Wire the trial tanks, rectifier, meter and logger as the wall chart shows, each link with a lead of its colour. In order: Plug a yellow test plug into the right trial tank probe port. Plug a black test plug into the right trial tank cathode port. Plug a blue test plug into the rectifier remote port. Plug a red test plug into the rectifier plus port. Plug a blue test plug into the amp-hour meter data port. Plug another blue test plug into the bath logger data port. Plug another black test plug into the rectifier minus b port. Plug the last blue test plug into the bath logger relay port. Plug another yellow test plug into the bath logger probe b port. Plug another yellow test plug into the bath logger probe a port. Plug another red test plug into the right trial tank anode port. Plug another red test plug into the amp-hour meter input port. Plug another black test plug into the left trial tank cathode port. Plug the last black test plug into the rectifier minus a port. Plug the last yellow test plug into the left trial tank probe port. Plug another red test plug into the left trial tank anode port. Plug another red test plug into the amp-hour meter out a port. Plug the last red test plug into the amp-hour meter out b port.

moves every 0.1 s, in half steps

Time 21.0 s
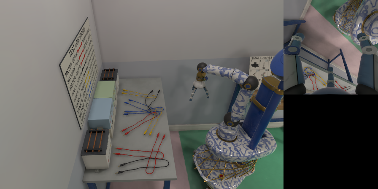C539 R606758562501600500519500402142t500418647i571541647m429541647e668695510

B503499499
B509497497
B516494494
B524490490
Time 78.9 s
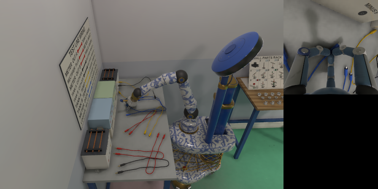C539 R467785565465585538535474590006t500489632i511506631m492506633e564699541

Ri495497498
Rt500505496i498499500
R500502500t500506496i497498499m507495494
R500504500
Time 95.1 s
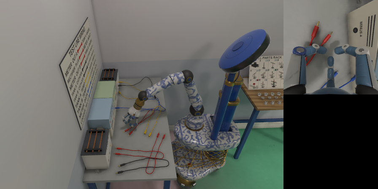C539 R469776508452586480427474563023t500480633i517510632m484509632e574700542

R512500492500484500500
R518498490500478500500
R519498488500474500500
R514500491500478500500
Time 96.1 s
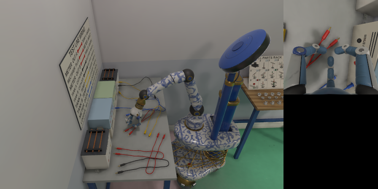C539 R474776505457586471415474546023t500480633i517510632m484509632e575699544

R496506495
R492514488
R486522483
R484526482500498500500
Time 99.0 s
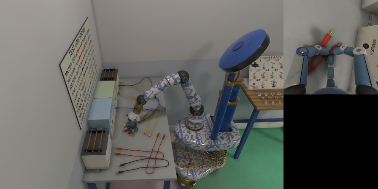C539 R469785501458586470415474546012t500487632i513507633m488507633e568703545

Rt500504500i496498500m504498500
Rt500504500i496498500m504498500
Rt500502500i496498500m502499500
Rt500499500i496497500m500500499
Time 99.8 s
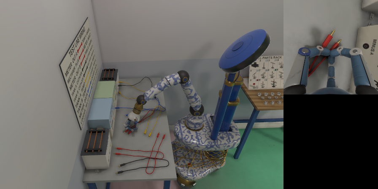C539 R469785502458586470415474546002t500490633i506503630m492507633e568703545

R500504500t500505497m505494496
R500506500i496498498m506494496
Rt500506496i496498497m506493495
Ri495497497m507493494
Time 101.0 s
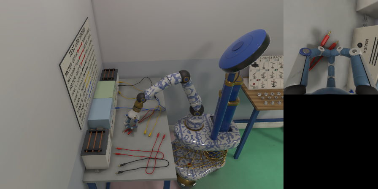C539 R469779501458586470415474546000t500493631i506502631m495505631e569702544

hold
hold
hold
R503496503500498500500t500505496i492497494m507494494
R508492506500496500500t500498498i499501497m500498497
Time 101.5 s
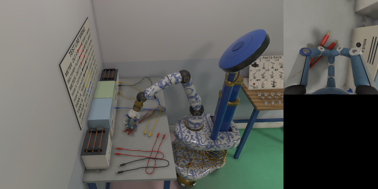C539 R470778502458586470415474545000t500493631i506503631m495505631e570702544

R512488511500494500500t500490501i508506501m491502500
R514488510500492500500t500487501i512508502m487505501
R511490507t500490502i510507503
R506494506500496500500m494503502
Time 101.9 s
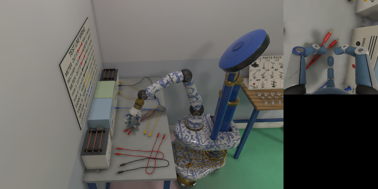C539 R472776504459586468413474541023t500480632i516510632m483509632e573700545

Rt500499500m498501501
hold
Rt500501500i500499500m501500500
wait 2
R498500494507500489500t500494500i505503500m495503500
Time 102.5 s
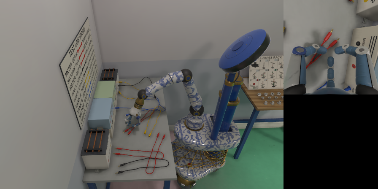C539 R473776504460586468412474540023t500480633i517510633m483510632e573700546

R498500486517500476500t500490500i509505500m491505500
R495500478526500464500i508505500m492505500
R492500475535500457500
R491502473539500456500
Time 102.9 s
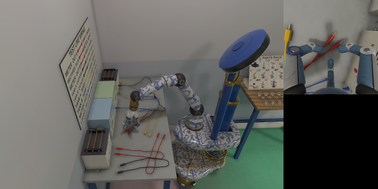C539 R472776500483597485408489537042t500471633i525514633m475515632e558708540

R493504473537500457500
R495506478531500461500
R496506482527500466500
R498506486523500474500
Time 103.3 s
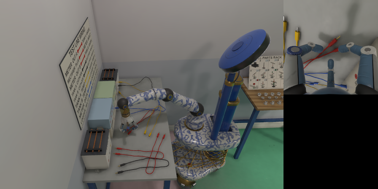C539 R472776496512599508407508536044t500470633i526515633m474515632e537730523

R501518489516500484500
R506532494510500491500
R506532498506500494500e495522477
R499524498e497516478
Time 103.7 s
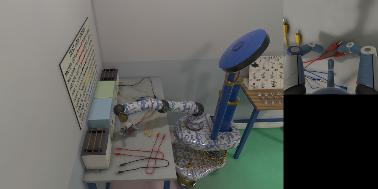C539 R472782495521596517408513538044t500470633i526515633m474515632e531744514

R499512496e502502487
R504508499e509480495
R510506497e516462499
R517502495e523454499
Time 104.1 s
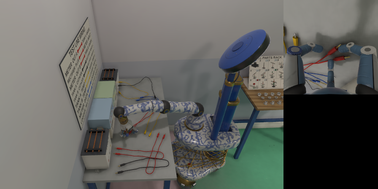C539 R473784494521596517408513538044t500470633i526515633m474515632e534741513

R522498491500498500500e525456500
R524498488e525462498
R524500488
R520498491
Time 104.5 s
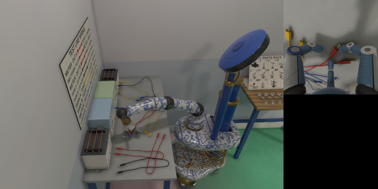C539 R478784492521596517408513537044t500470633i526515633m474515632e540732512

R515496495t500504500i498499500m502499500
R508484498t500506500i493496500m507496500
R503468501497500503500t500506500i491495500m509495500
R495470512486500515500t500504500i496497500m504497500
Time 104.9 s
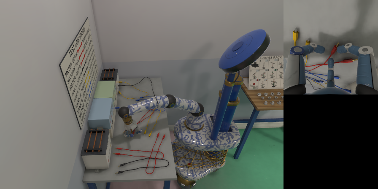C539 R480781492520597516408513537032t500476633i521512633m479512633e542729513

R489478525476500529500t500503500i496498500m504498500
R489484531472500536500
R489490531470500537500t500503500i498499500
R489494531469500539500t500500499i497498498m502498498
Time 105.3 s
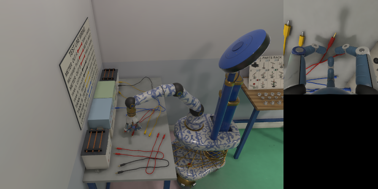C539 R477778497496600496407497535024t500479633i517510633m483510633e557711524

R487496531469500539500t500501500i500499500m500499500
R489494531469498539500t500501499i498499499m502499499
R489496533470498537500t500504499i495497498m505497498
R492496528476500531500t500501501i501501501m499501501
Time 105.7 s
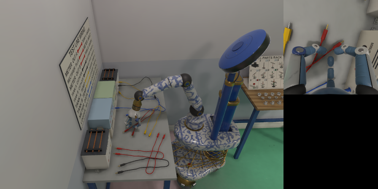C539 R474777503468591473410479537019t500481632i515508632m485509631e571702535

R492498520482500523500t500500501i502501501m498501501
R495498510491500511500
hold
hold
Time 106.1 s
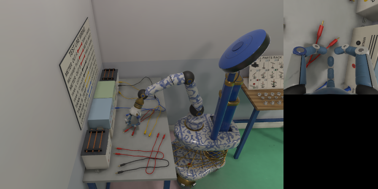C539 R472776505459585466412473539022t500481633i516509632m483509632e575700538

hold
hold
R494504494501500497500
R485510486504500494500
R475514481508500491500
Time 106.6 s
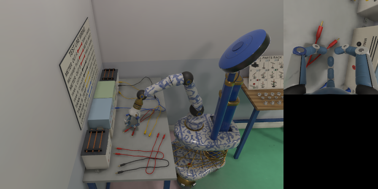C539 R472777504460586467412474539022t500481633i517509632m483509632e572701537

R471516476509500489500
R471520474509500489500
R474524477510500491500
R483526487506500494500
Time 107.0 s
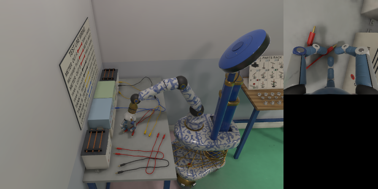C539 R465781499468591473410479537022t500481633i517509632m483509632e562707532

R492524494
R497514499
R500504500
hold
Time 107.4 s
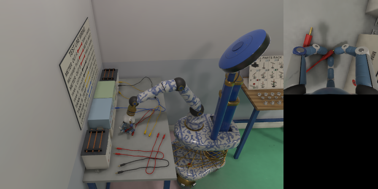C539 R464786498470592475409480537022t500481632i517509632m483509632e559708531

Rt500503500i498499500m502499500
Rt500505500i496498500m504498500
hold
Rt500504500i496498500m504498500
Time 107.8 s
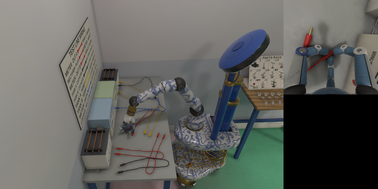C539 R464786498470592475409480537014t500485632i513508633m487508632e559708531

R500500500t500504500i496498500m504498500
Rt500499500i499500500m500499500
Rt500501498i497498497m503498497
Rt500503497i494496495m506496495
Rt500506496i493496494m508495494
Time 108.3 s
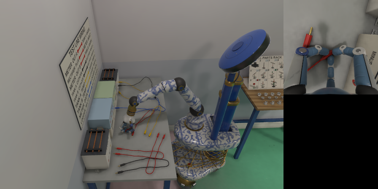C539 R464786498470592475409480537011t500486632i511506631m488507632e559708531

R500502500i494497496m507496495
Ri495497498
Rt500503498i498499500m504497497
R500500500500502500500t500504498i497498500m505496497
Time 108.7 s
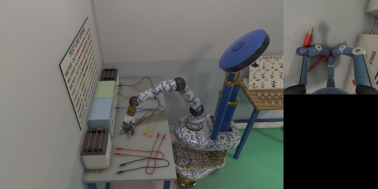C539 R464786498469592475409480537010t500487632i510506630m488507632e559708531

R497494503500506500500t500504497i496498499m506495496
R494488506500510500500t500505497i496498498m506495495
R488488510500516500500t500503498i498499499m504496497
R485496513500522500500
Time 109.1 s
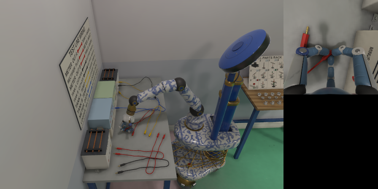C539 R462784499468592477413480544010t500487632i510506631m488507632e560708530

R487506512500518500500
R492510509500512500500i499499499m503497497
R496508506t500501499i499500500m501499499
Rt500499500i501500500m499500500
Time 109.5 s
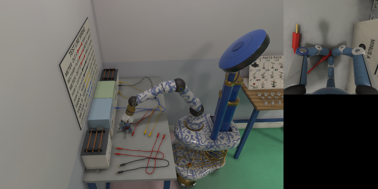C539 R460785501466592481417480553010t500487632i510506631m488507632e559709529

Rt500498500i501501500m499501500
Rt500498500i502501500m498501500
Rt500497500i503502500m498501500
Rt500496500i504502500m496502500
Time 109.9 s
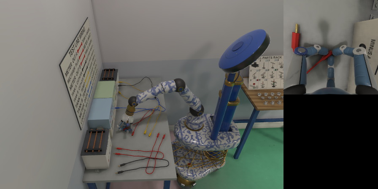C539 R460786501466592481417480553014t500484632i512507631m487508632e559709529

Ri504502501
Ri503502501
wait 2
R500498500
R500494500
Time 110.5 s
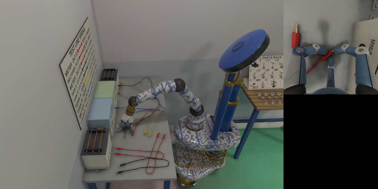C539 R460786501466592481417480553022t500481632i516509632m483510632e559709529

R502484499
R504476501498500501500t500500501i501501501
R520470510496500508500
R536470522492500515500
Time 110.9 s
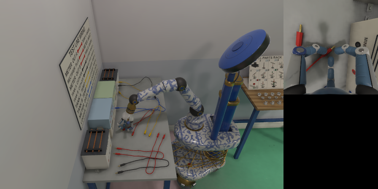C539 R462781502463591479418479553022t500481633i516510632m483510632e563706531

R546472527491500518500
R541478525490500516500
R526488515494500508500
hold
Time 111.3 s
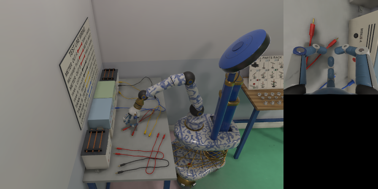C539 R470776507453584474421473555023t500481633i517510633m483510632e576700536

hold
R500498500500500500500
hold
R500500500
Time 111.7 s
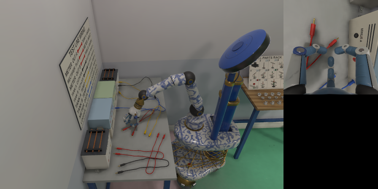C539 R470776507453584474421473555023t500481633i517510633m483510632e576700536

hold
hold
R496506495
R493514490500498500500
R487522485500496500500
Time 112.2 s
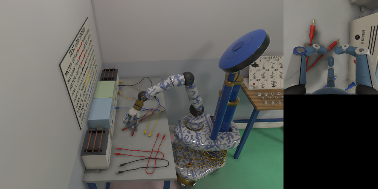C539 R469778506454585473420474554023t500481633i517510633m483510632e574700536

R485526486500496500500
R487526492
R491520499500498500500
R496512501
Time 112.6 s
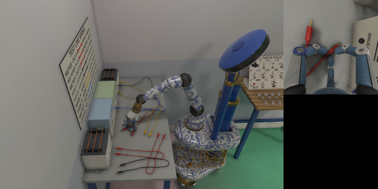C539 R466783504455585472419474552023t500481633i517510633m483510632e570702535

R498504501
hold
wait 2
R498502501
R499506503
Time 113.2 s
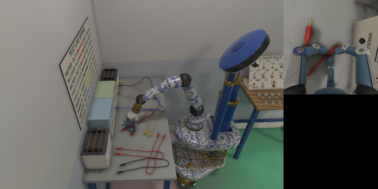C539 R466784504455585472419474552023t500481633i517510633m483510632e569702535

R497508503
R497506503
R497506503
R497508503
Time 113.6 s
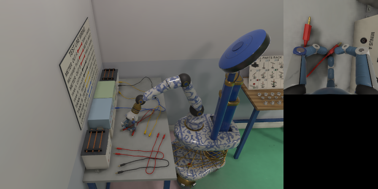C539 R465785504455585472419474552022t500481633i517510633m483510632e568703535

R500500500
Rt500499500m500500501
hold
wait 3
Rt500502500i498499500m502498500
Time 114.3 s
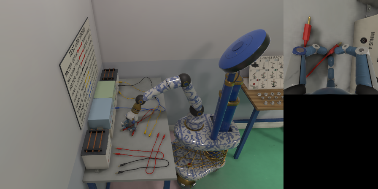C539 R465785504455585472419474552023t500481632i517510633m484510633e568703535

Rt500505500i496497500m504497500
Ri496497500m504497500
Rt500504500i496497500m505497500
Rt500504500i495498500m505497500
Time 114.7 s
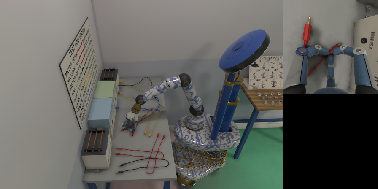C539 R465785504455585472419474552013t500486632i513507633m488507633e568703535

Ri495498500m505497500
Rt500504501i500501500m505497500
Rt500504500i501501499m500500499
Rt500501499i497498498m503498497
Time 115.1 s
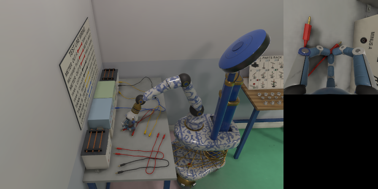C539 R465785504455585472419474552007t500490633i511507632m491506634e568703535

Rt500502497i493496497m506496495
Rt500502497i493496497m507495495
R500502500t500504496i494497497
R502504499t500505496m508496494
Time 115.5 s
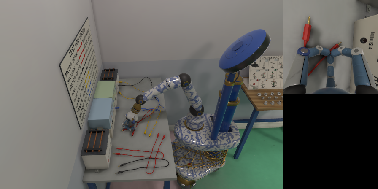C539 R465785504454585472419473552004t500489633i508504630m491505633e568703535

R502506499t500506495m509495493
R500506500t500506495i496498499m509494493
Rt500506496i494496497m509494493
R498500501i494496497m510494492
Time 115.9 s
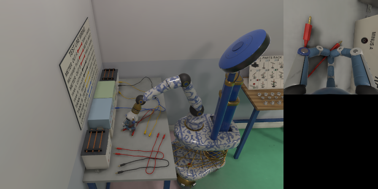C539 R466785504455585472419473552001t500490632i506503629m492505633e568703535

R500494500t500507495i493496496m511493491
R500488500
R500480500
R500474500t500505497i496499498m508495494
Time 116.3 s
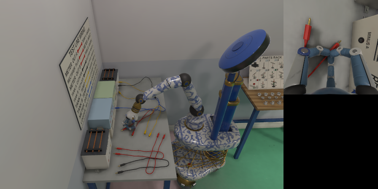C539 R466783504455585472419474552001t500490632i505502629m493505633e569702535

R500472500
R500476500
R500484500
Ri496498498
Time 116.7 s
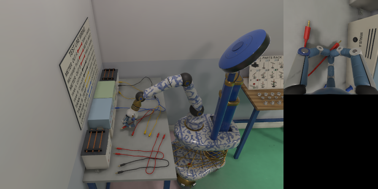C539 R466778504455585472419474552001t500490632i505502629m493505633e571702535

hold
hold
R502486508499508503500t500506496i494498497m510494493
R504472518497518503500t500507496i494497496m511493492
R507474536497534505500t500507495
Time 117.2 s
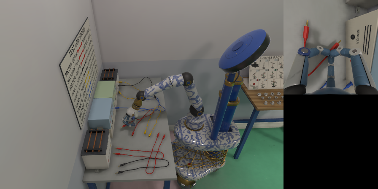C539 R466775506452584474423473558001t500490632i505502630m493505633e573701536

R508486550498548507500t500508495i493497495m511493491
R507496554499554509500i492496494m512492490
R501506554499556511500t500509494i491496494m513492489
R480518542501544508500t500510492i489495492m514491487
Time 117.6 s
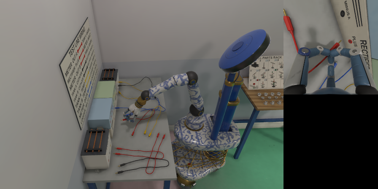C539 R467774519440580494453470583000t500490633i505502630m493505633e580699534

R460526527500528506500t500511492m515490486
R461524515501516504500
R473514507
R486506502
